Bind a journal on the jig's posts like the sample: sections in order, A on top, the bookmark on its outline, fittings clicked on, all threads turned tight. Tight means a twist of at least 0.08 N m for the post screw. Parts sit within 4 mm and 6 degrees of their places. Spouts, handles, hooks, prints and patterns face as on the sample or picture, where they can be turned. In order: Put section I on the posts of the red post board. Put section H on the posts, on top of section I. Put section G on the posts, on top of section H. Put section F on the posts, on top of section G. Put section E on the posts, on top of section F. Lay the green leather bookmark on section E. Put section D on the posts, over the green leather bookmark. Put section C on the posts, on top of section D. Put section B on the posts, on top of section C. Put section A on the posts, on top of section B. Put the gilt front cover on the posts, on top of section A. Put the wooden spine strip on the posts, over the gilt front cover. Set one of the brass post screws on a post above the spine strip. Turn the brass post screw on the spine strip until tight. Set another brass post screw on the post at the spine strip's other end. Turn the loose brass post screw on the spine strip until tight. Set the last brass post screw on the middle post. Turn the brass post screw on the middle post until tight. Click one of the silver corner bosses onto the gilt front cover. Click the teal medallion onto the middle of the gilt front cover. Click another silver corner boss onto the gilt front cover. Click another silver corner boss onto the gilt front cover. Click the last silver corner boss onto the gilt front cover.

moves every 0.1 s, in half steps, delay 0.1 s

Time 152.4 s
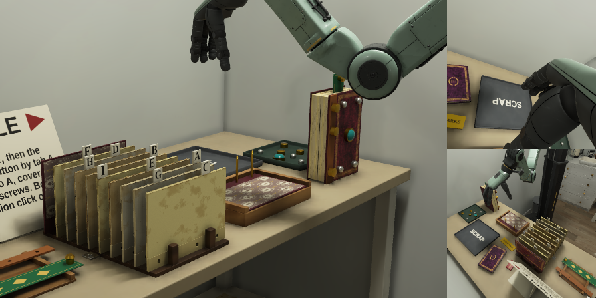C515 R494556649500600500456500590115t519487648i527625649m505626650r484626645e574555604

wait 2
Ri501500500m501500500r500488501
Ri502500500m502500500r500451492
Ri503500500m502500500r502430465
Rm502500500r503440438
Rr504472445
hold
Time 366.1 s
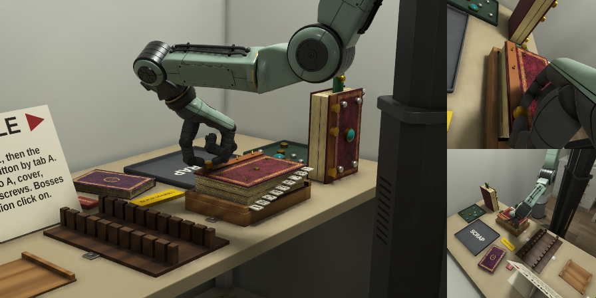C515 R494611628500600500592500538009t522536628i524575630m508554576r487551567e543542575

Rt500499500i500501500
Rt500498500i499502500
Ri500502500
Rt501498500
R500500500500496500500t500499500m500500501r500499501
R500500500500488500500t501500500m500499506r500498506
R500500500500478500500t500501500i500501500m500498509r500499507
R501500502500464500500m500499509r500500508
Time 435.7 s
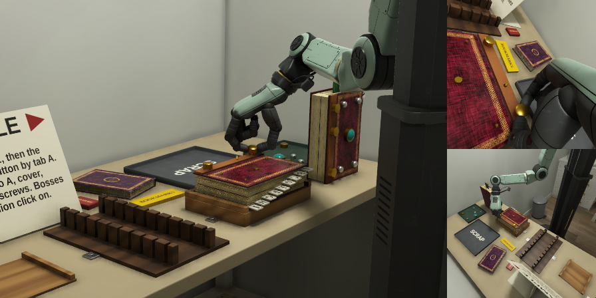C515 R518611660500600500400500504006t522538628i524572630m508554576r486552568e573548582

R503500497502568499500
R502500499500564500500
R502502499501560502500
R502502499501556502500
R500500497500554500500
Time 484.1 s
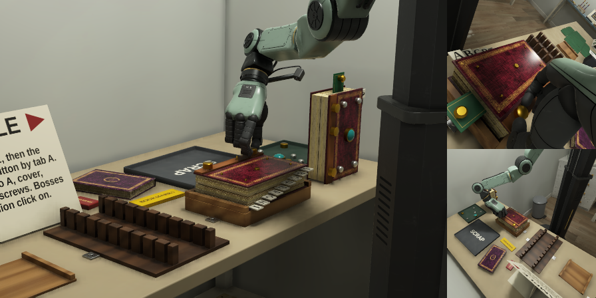C515 R517612660500600500469500405012t523535629i523578631m508552589r487548580e555528615

R500500500502492499500
R500500500
hold
hold
Rt500502500i500497500
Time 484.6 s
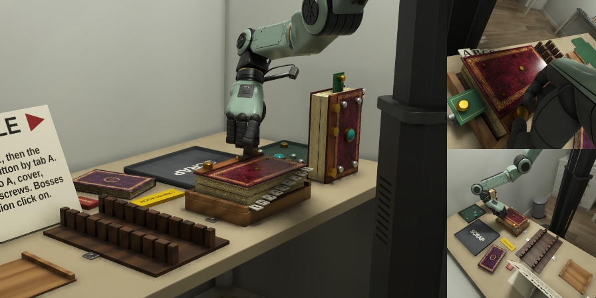C515 R517612659500600501477501403012t523535629i523578631m508552589r487548580e553527616

Rt500505500i501495500
R500500500498502501500i501495500
R500500500498504501500t500499500i501495500
R502500499500510500500t500499499i500498499
R502500499500518500500t500503498i500495497m500500498r500500498
R501500502500530500500t501508497i501493496m500500496r500500496
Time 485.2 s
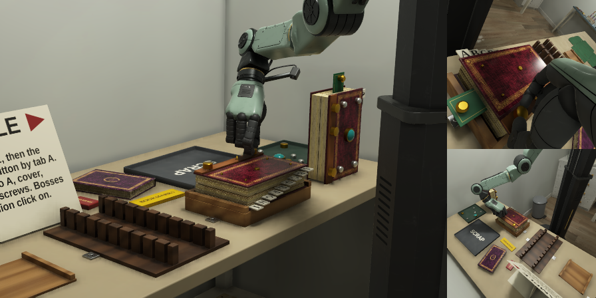C515 R517612659500600500473500404008t522536629i524574631m508552589r487548580e554527616

R501502502500544500500t501509496i501493496
R501500502500560500500t501509497i501492497m500500496r500500496
R503500503500574500500m500500496r500500497
R501500502500580500500m500500496r500500497
R501500502501582502500m500500496r500501497
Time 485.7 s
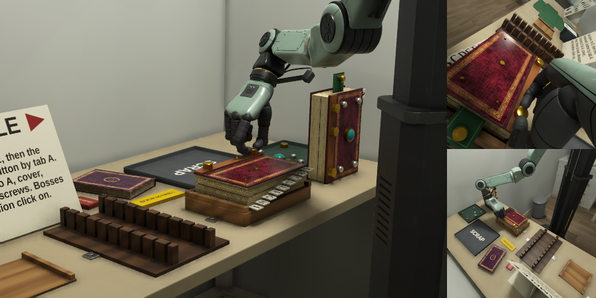C515 R517612660501600500431500427006t522538628i524573631m508552583r487548574e562536607

R503502503501582502500m500500496r500501497
R503502503501582502500
R503502500501582502500i502492496m500501497r500501497
R503502500501582502500
R503502500501576502500
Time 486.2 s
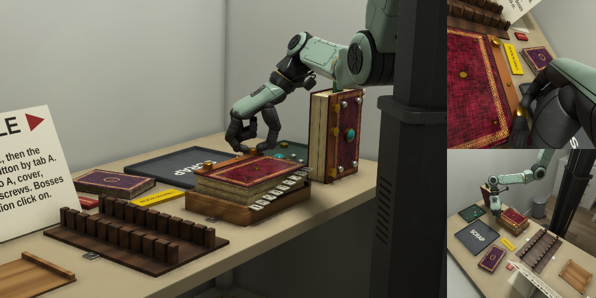C515 R518612660500600499400500505006t522538628i524573631m508553577r487550569e573548580

R503502500502570499500t502508497m500501499r500502498
R503502500502564499500
R503500500503558500500
R502500499503556500500
R502502499502554499500
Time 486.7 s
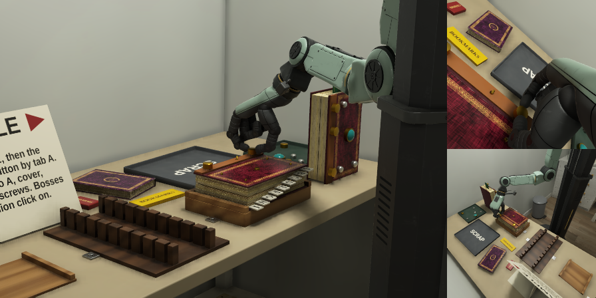C515 R518612661500600499419500558007t522538628i525573631m508554576r487552567e576551567

R502502499500550500500
R502500499501550502500
R502500499500550500500
R502502499500548500500
R500502500502548499500
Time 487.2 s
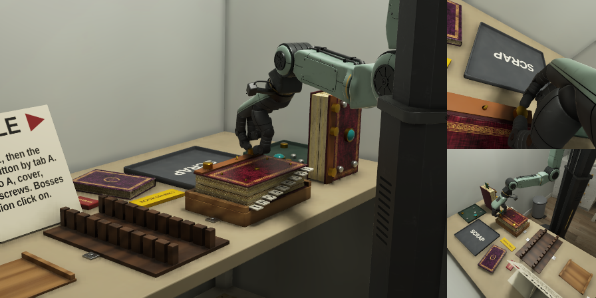C515 R519612660500600499456500590007t523538628i525573631m508554576r487552567e578551560

R500500500502550499500
R502500499500554500500
R502502499500556500500
R499502498500558500500
R499500498500562500500
